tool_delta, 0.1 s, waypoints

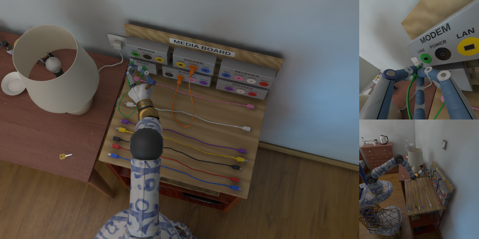R -177 1303 668, -30 1 95, 45 89 13, 5, tips 0 -13 146, 4 3 142, -11 10 146. Base. Camera 2248, 0 94 33, 100 0 0

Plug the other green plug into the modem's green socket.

R505503508495505501495t500509496i498499498m511491493 B501500499
